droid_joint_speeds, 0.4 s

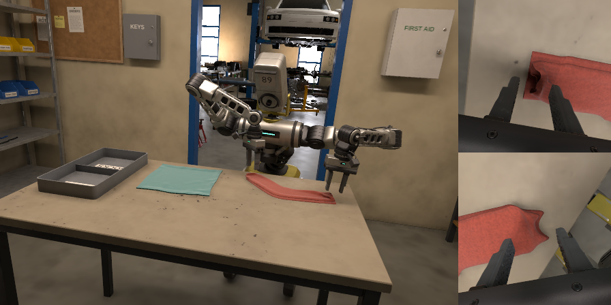R joints 136 18 -107 128 -56 63 -40, 256 -19 871, 4 4 -100, -69 -72 -6, 55. L joints 134 78 -120 118 107 -94 52, 352 327 870, 2 -9 -100, 22 -97 9, 40. Torso joints 232. Base. Camera 1523 311 1318, -90 -32 -29, -35 94 6

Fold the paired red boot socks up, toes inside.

[-0.12, -0.11, -0.16, 0.07, -0.25, -0.20, 0.15, 0.50, -0.17, 0.04, -0.06, 0.11, -0.15, 0.19, 0.06, 0.64, 0.000, 0.000, 0.000, 0.000]
